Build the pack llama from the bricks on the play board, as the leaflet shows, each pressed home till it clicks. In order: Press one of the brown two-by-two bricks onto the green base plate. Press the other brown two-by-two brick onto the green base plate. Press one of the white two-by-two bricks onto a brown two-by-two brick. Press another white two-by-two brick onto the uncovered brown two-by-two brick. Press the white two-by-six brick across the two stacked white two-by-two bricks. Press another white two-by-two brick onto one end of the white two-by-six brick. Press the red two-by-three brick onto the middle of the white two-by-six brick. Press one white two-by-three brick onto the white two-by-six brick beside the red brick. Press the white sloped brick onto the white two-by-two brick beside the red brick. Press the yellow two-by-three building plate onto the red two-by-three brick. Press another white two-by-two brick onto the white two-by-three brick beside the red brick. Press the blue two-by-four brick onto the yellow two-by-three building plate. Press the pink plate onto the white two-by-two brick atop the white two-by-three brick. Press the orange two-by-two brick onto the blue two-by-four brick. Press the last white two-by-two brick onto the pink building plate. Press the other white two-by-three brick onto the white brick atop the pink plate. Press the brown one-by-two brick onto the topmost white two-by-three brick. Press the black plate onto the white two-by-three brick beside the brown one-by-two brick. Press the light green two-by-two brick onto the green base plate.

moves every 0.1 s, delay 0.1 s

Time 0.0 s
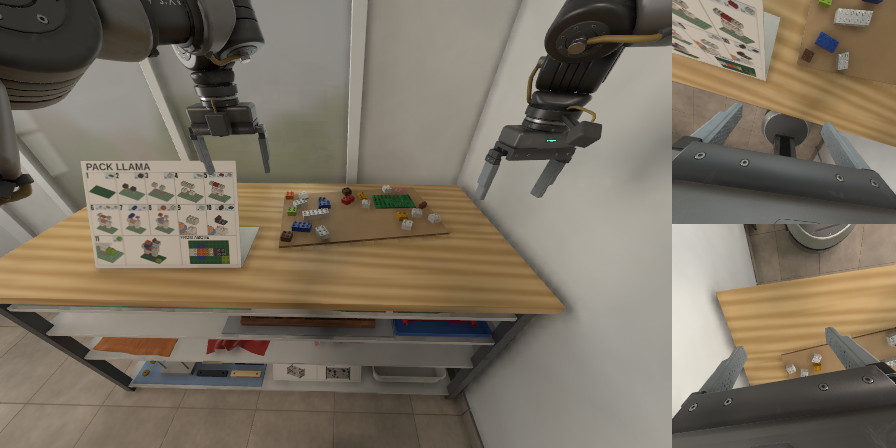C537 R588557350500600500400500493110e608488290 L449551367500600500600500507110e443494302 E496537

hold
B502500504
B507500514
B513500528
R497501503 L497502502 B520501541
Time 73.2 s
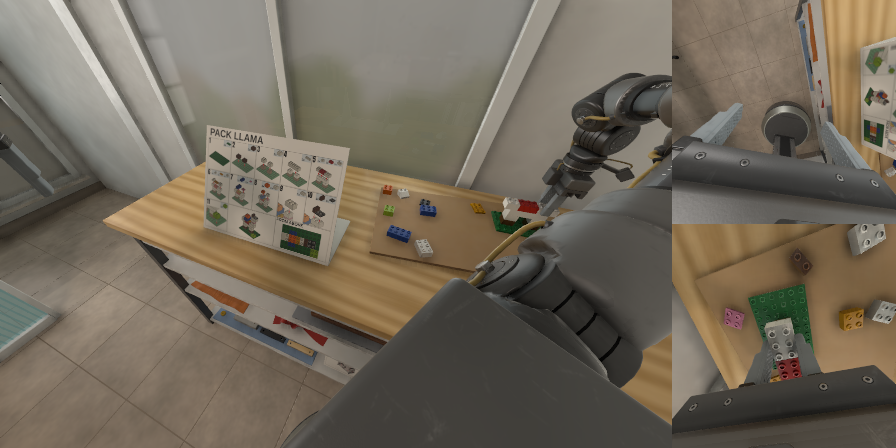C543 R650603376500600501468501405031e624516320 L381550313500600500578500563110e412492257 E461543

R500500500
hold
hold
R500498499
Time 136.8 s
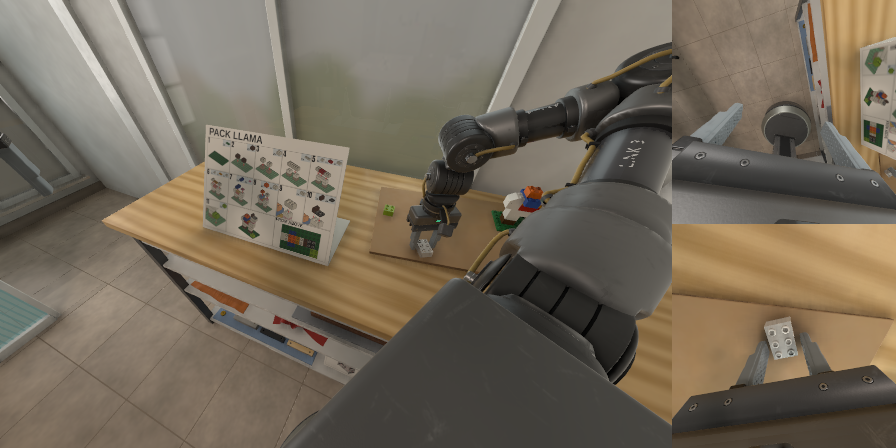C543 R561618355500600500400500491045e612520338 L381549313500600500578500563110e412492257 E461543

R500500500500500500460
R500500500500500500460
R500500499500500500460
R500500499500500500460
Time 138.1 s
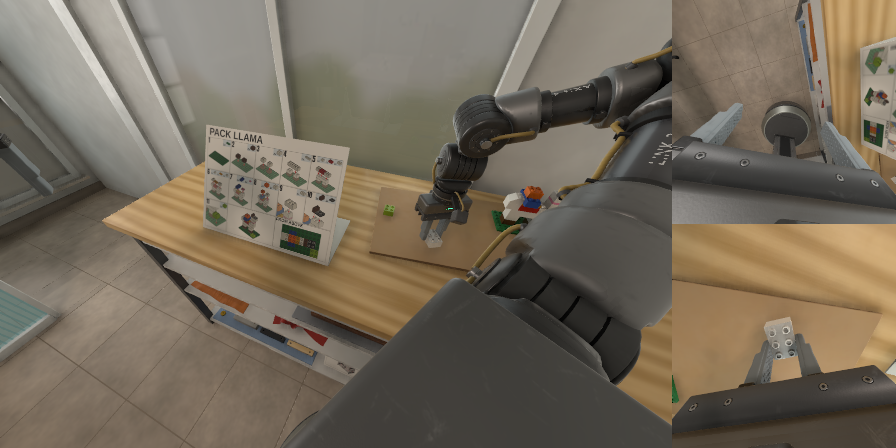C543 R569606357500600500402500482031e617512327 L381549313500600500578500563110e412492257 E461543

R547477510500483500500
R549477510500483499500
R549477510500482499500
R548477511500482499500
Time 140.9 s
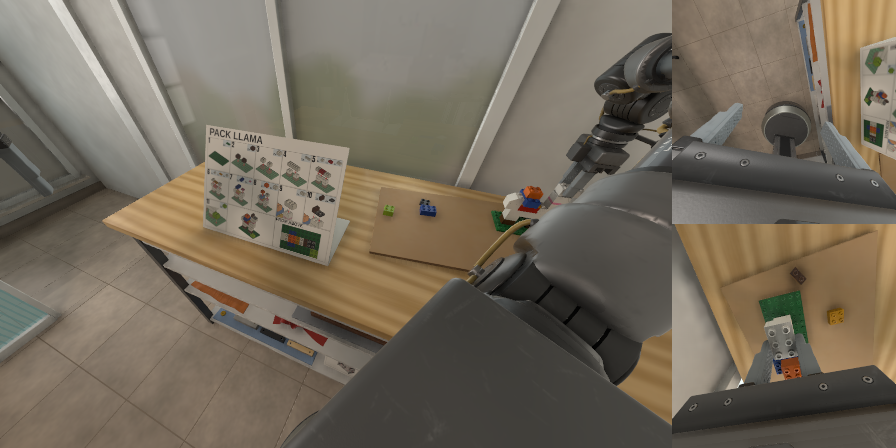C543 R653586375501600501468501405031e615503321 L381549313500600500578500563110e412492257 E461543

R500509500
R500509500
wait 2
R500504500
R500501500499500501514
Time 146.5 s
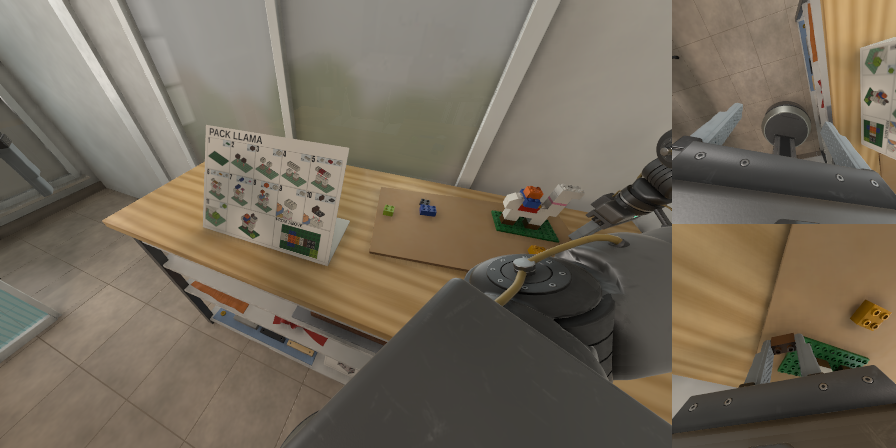C543 R667607358494598518405500467030e637525294 L381549313500600500578500563110e412492257 E461543

R492452508500488500500
R491450510500486500500
R490451510500485500500
R490458510500484500500
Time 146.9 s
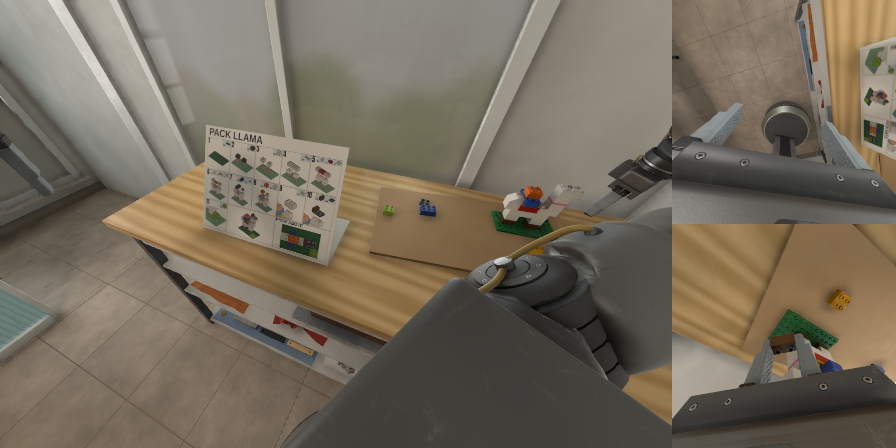C543 R663583362491598516416500446030e630511301 L381549313500600500578500563110e412492257 E461543

R490467511500484501500
R490481511500483501500
R490494511500482500500
R489499511501482500500
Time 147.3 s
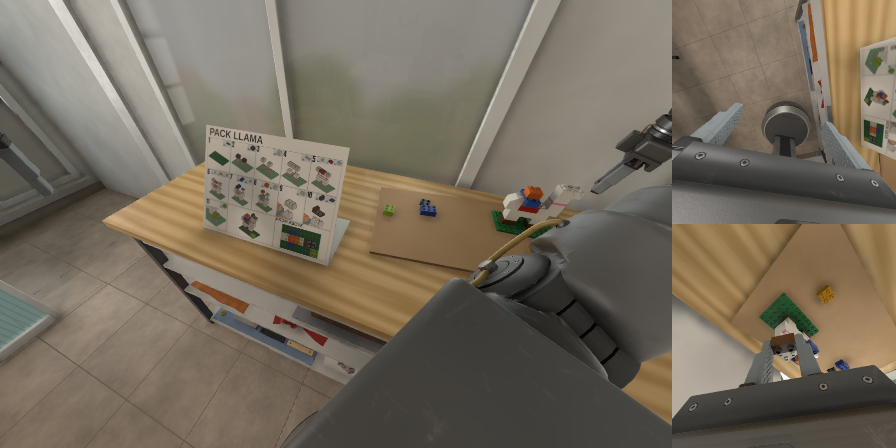C543 R659576367487598513430500429030e623505309 L381549313500600500578500563110e412492257 E461543

R489500511501482500500
R489500511500482500500
R489500511500482500500
R490501511500483500500
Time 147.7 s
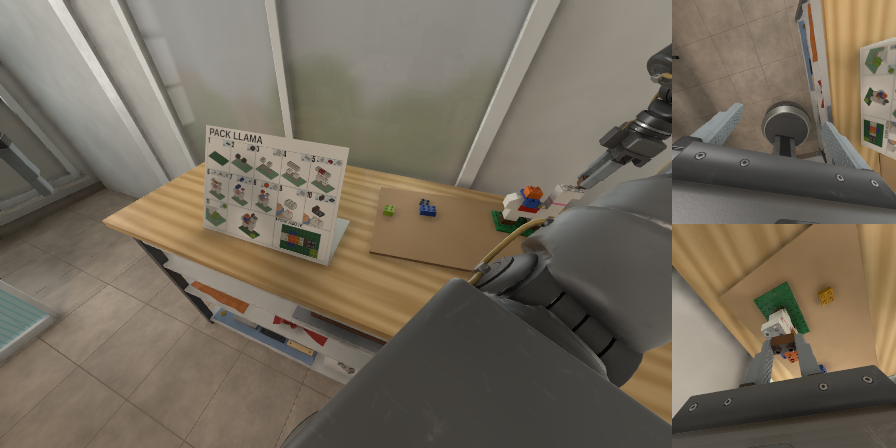C543 R654576372484598509452500412030e618503316 L381549313500600500578500563110e412492257 E461543

R491502510500485500500
R494502507500489500500
R496502504501494500500
R499502501501497500500
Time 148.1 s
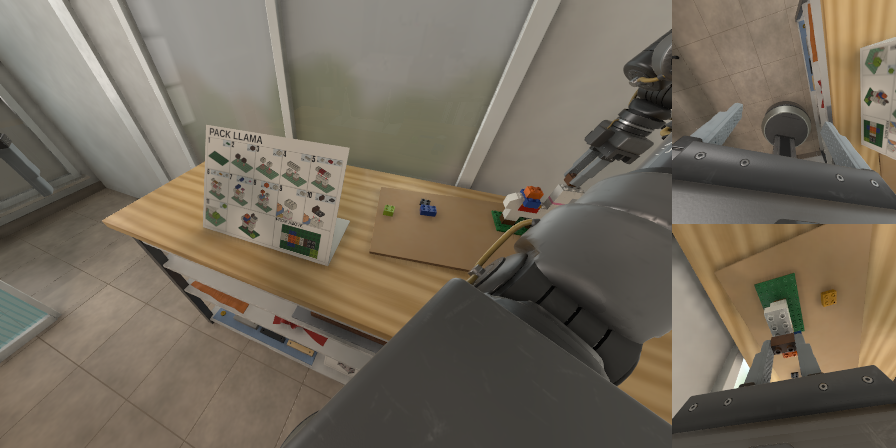C543 R651578375482598506468500405030e616503320 L381549313500600500578500563110e412492257 E461543

hold
hold
hold
R499501500
R499503500
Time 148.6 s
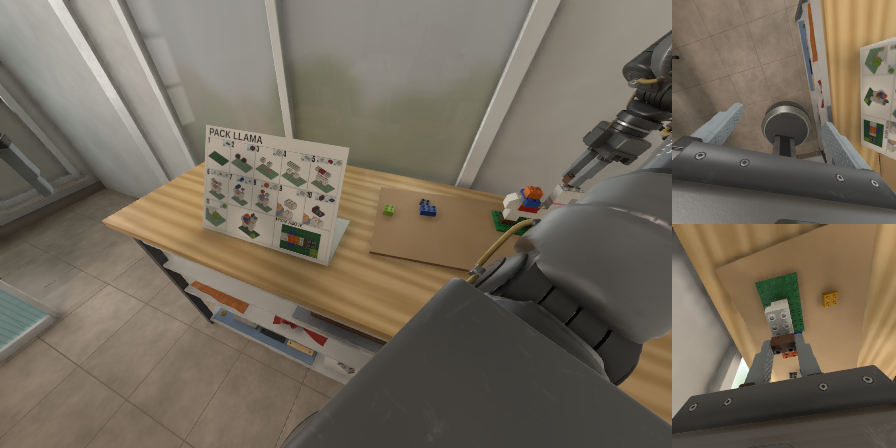C543 R651578375482598506469500405030e616504320 L381549313500600500578500563110e412492257 E461543

R500504500
R500504500
R500505500
R500505500
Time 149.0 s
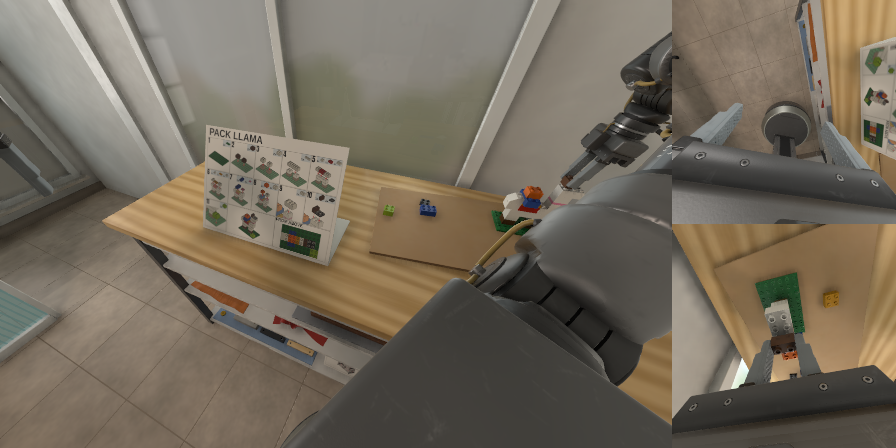C543 R651580375482598506469500405030e617505319 L381549313500600500578500563110e412492257 E461543

R500505500
R500507500
hold
hold
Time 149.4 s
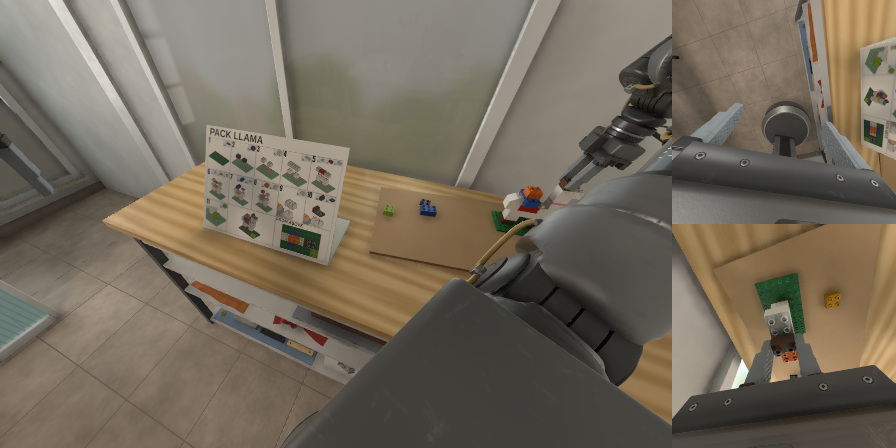C543 R652581375482598507469501405031e618505320 L381549313500600500578500563110e412492257 E461543

R500502500
R500500500499501501514
hold
R500500500500500500500
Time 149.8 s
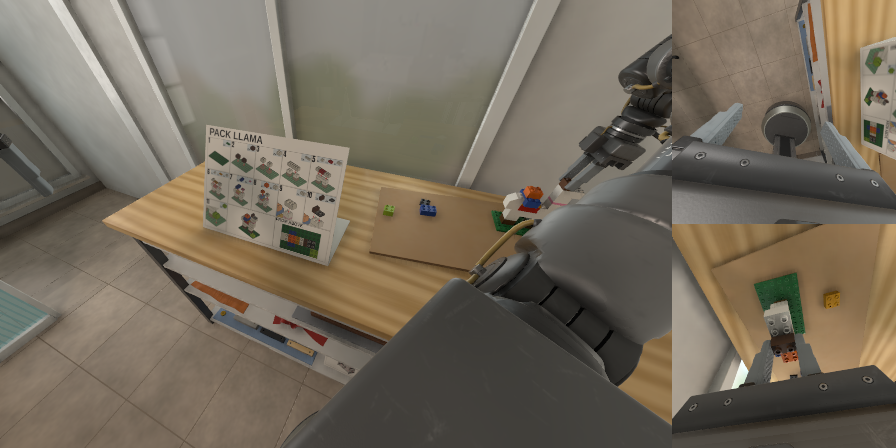C543 R651581375482598506468500405030e617505320 L381549313500600500578500563110e412492257 E461543

hold
hold
hold
R499498500
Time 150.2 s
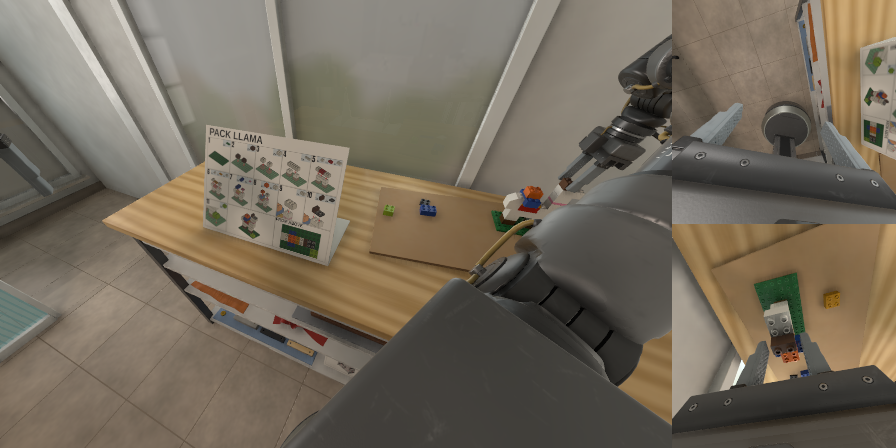C543 R651581375482598506468500405044e617505320 L381549313500600500578500563110e412492257 E461543

R499493500
R498487500
R490484504500501499500
R479484509499501498500
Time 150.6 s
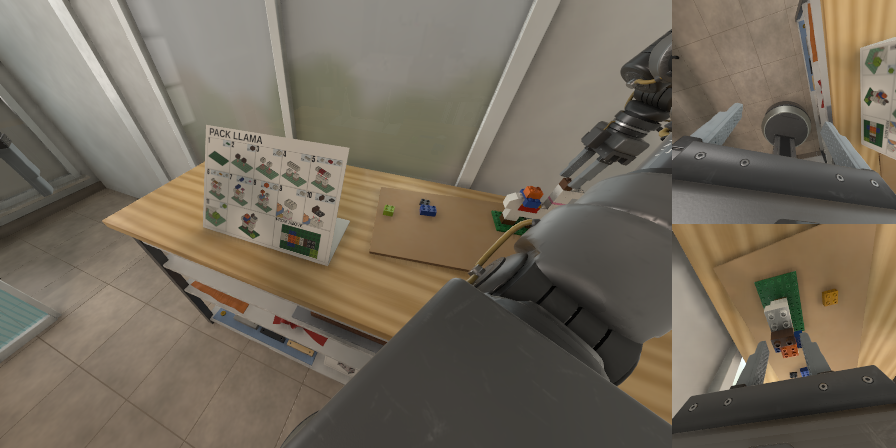C543 R649576376482598506467500405044e615503320 L381549313500600500578500563110e412492257 E461543

R466490514499502498500
R457497518499503497500
R454501519499502497500e491490500
R454505519499502497500
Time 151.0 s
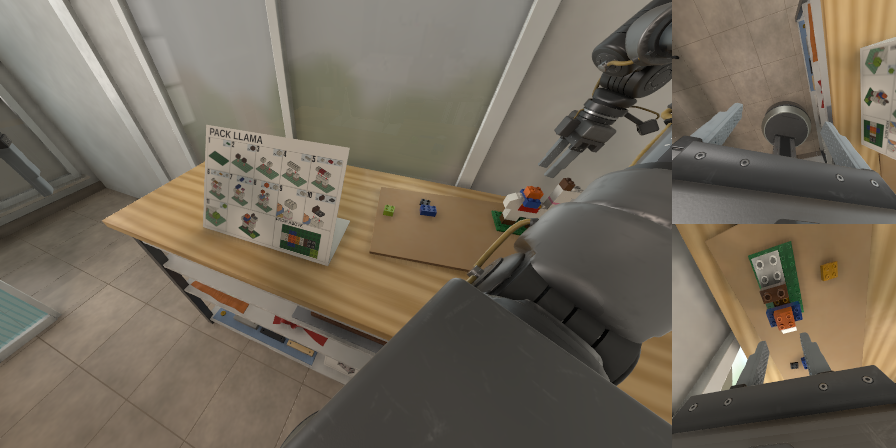C543 R632574383487599505465500407044e611498320 L381549313500600500578500563110e412492257 E461543

R457513519499503497500
R458521518499503498500
R460526517499502498500
R460528517499502498500
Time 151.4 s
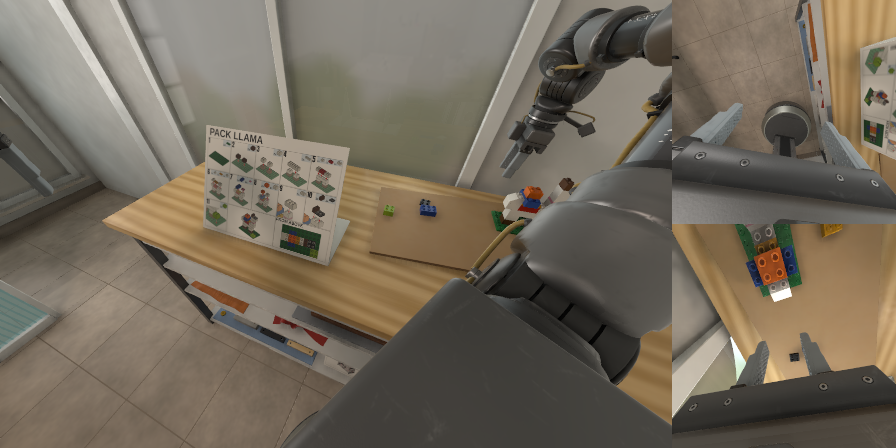C543 R614582391492600503461500408044e609500325 L381549313500600500578500563110e412492257 E461543

R460528517499502498500
R460527517499502497500
R460528516499502497500
R460528516499503498497
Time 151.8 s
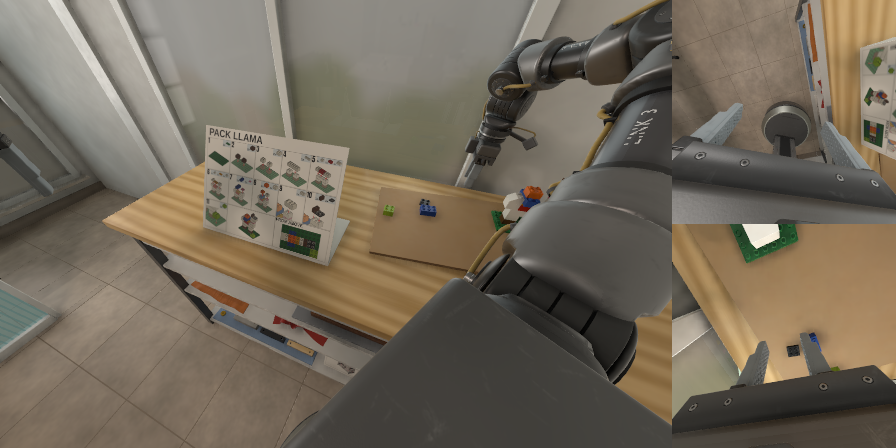C543 R597595399496600501458500409044e604506336 L381549313500600500578500563110e412492257 E461543

R461527517500503498500
R464526516500502498500
R471520512499501499500
R480512508499501499500
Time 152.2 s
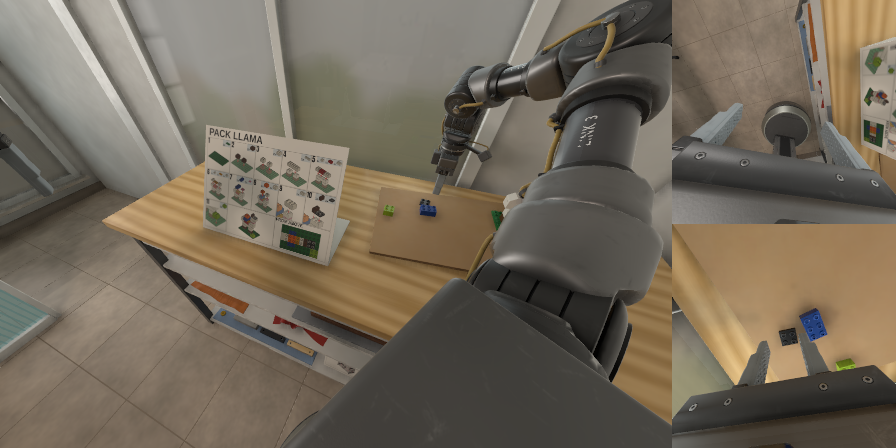C543 R581606405500600500455500411041e594511347 L381549313500600500578500563110e412492257 E461543

R490506504
hold
hold
hold
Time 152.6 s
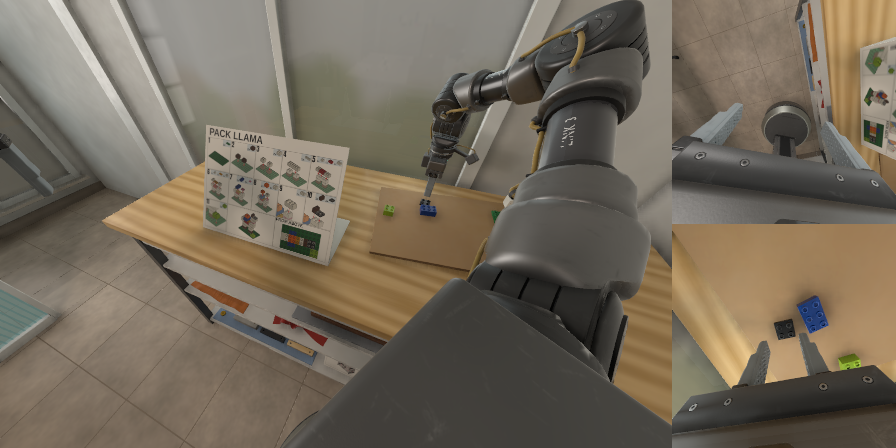C543 R579607406500600500454500411041e592512349 L381549313500600500578500563110e412492257 E461543

R500508499
R500517499
R501523500
R501524500
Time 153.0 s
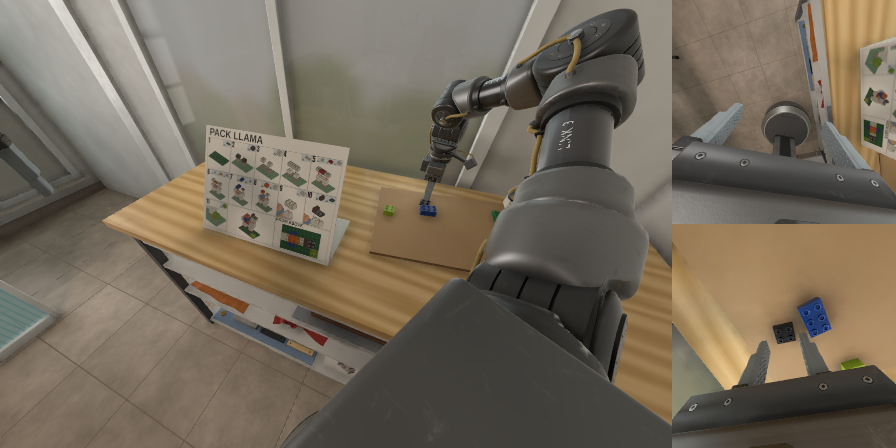C543 R579614406500600500454500411041e593516351 L381549313500600500578500563110e412492257 E461543

R500518500
R500509500
R500502500
hold
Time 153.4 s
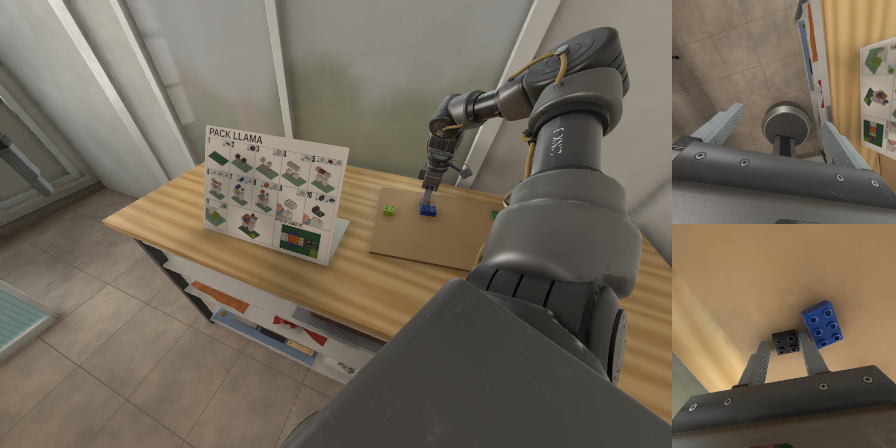C543 R579619406500600500454500411041e593519352 L381549313500600500578500563110e412492257 E461543

hold
R500500500500500500460
R500500500500500500460
R499500500500500500460
R500499499500500500469
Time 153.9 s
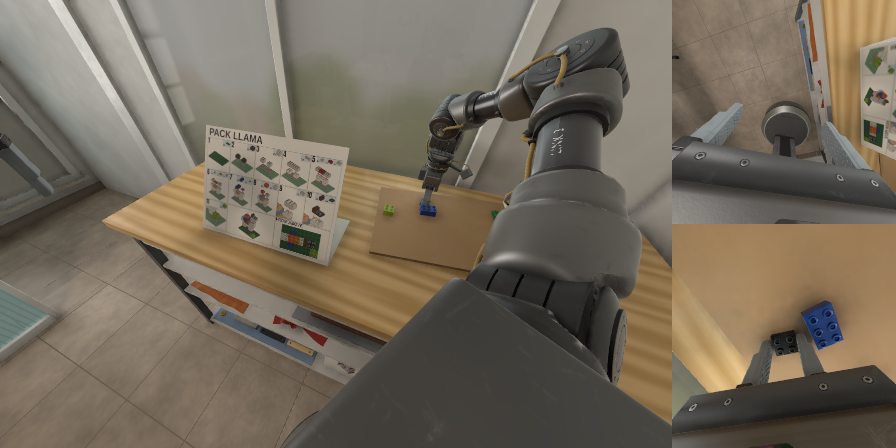C543 R579619406500600500454500411031e593519352 L381549313500600500578500563110e412492257 E461543

R500498499
R500493500
R501486500
R506476497e503484490
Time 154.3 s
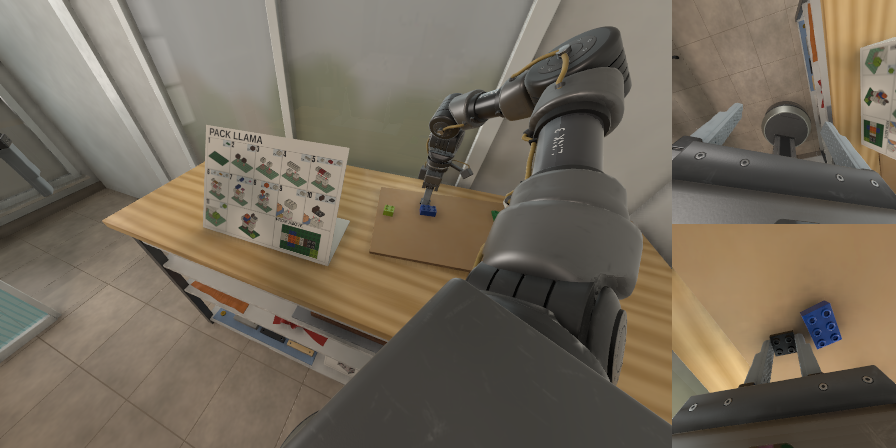C543 R579617406500600500454500411031e593517351 L381549313500600500578500563110e412492257 E461543

R515468493500499500500e507480485
R526465488500498500500e514480479
R536467485500498500500e518482476
R541468483500498500500e518482474
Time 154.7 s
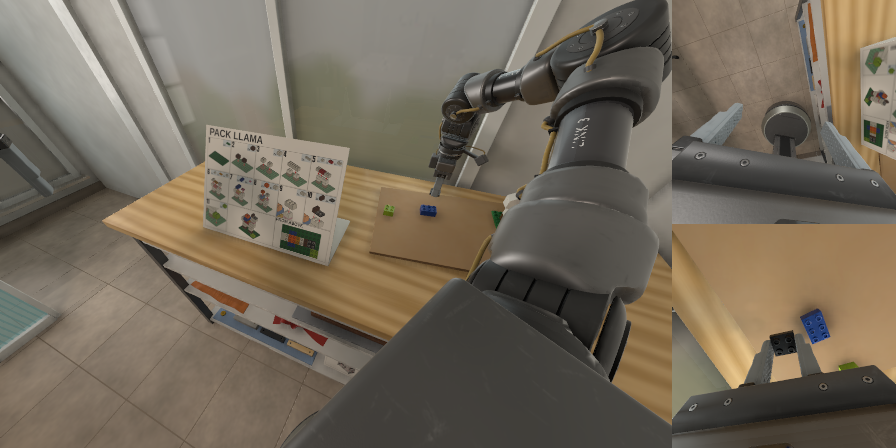C543 R588603403500600500456500410031e599509342 L381549313500600500578500563110e412492257 E461543

R541469482500498499500
R541468482500498499500
R541467482499498499500
R542467482499497499500
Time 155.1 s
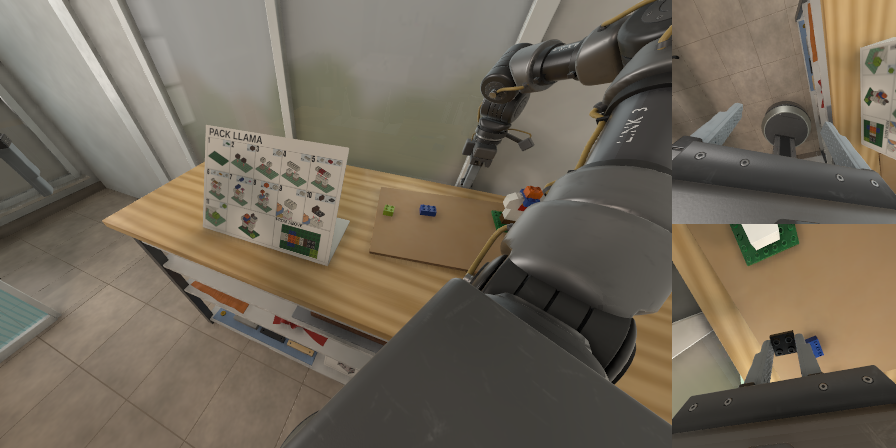C543 R608588394500600501459500409031e605501331 L381549313500600500578500563110e412492257 E461543

R542468483
R542468483500498500500
R543470482500497500500
R545478481
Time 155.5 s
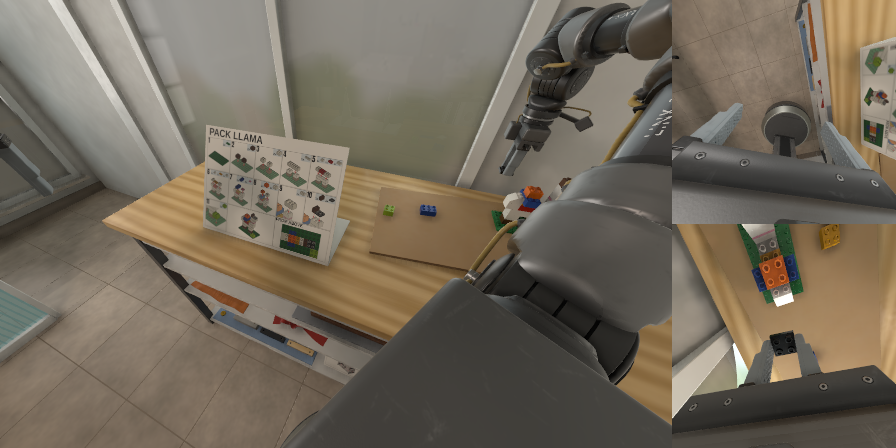C543 R626574386499600500463500407031e605495324 L381549313500600500578500563110e412492257 E461543

R547486480500498499500
R549493480500497499500
R549498480500497500500
R544503481499498500500
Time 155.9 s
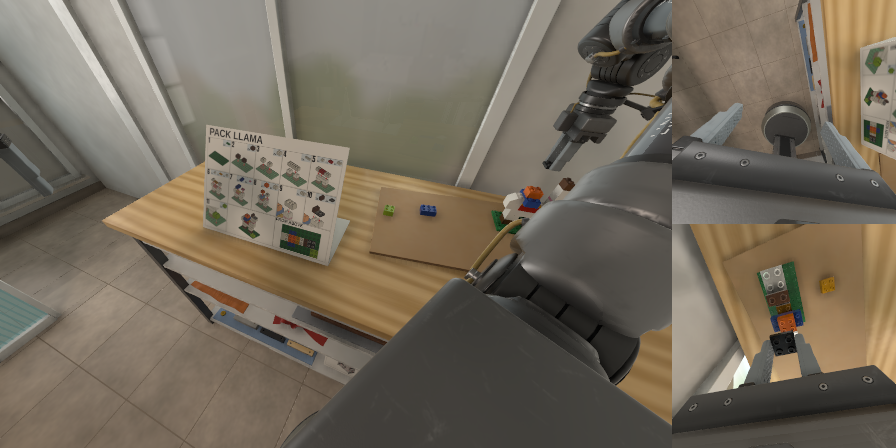C543 R645570379500600501466500406031e608496322 L381549313500600500578500563110e412492257 E461543

R536508484499498499500
R522514491
R510519496
R503517499
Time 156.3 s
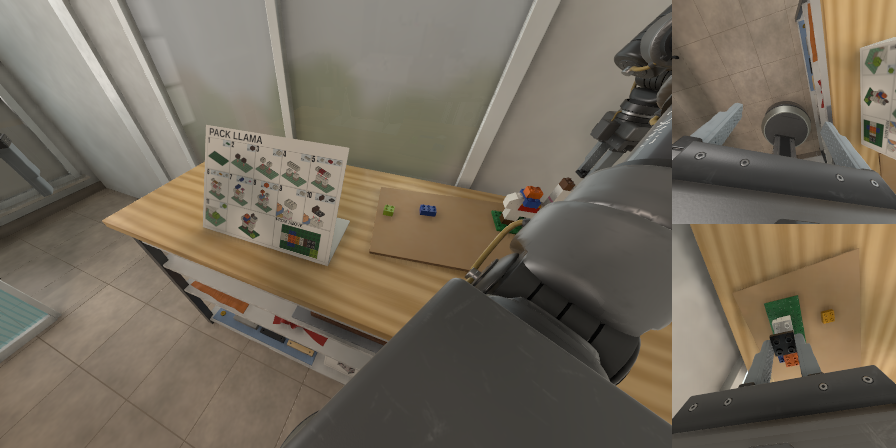C543 R658575373500600500468500405031e612501323 L381549313500600500578500563110e412492257 E461543

R500512500
hold
R499501500
hold
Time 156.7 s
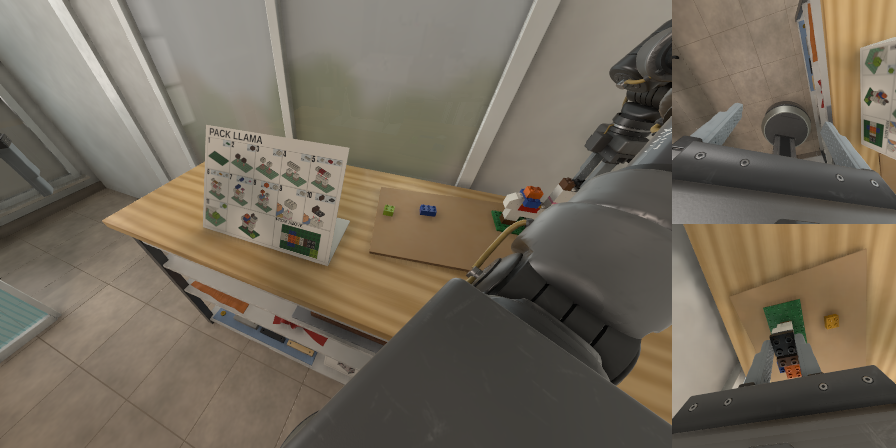C543 R658579373500600500468500405031e613502322 L381549313500600500578500563110e412492257 E461543

hold
R499502500
R498504500
R498505500
R498504500
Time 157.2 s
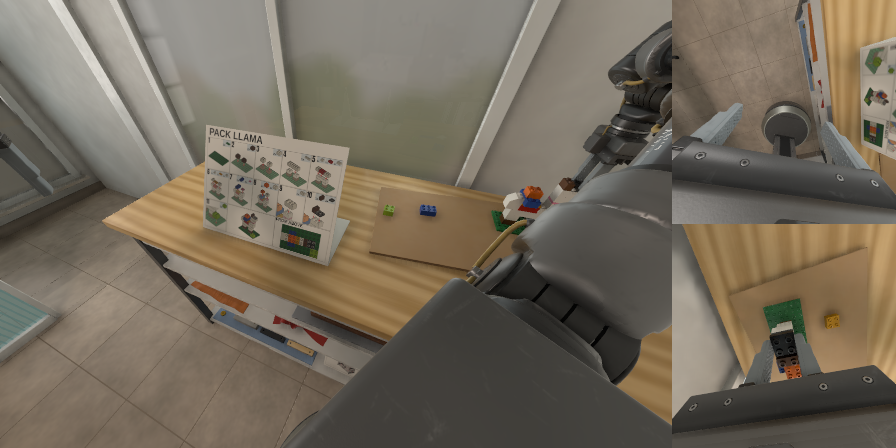C543 R658580373500600500468500405031e614503322 L381549313500600500578500563110e412492257 E461543

R499505500
R500506500
R500507500
R500509500500499500500
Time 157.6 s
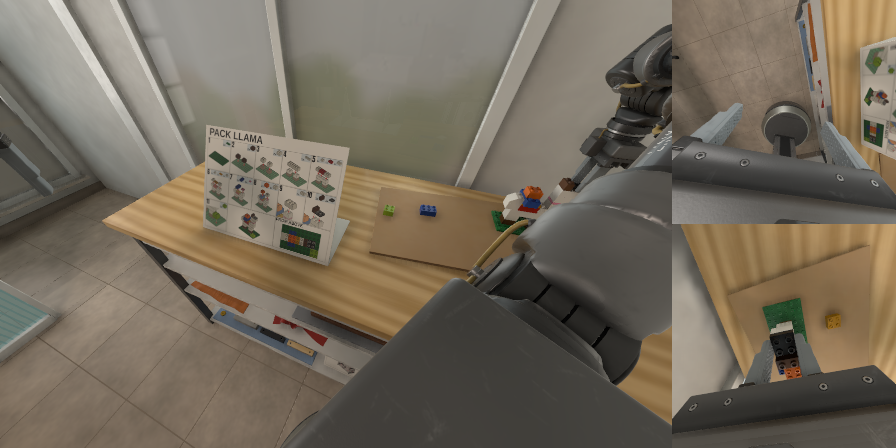C543 R658582373500600500468500405031e615503322 L381549313500600500578500563110e412492257 E461543

R500509500
hold
hold
R500504500
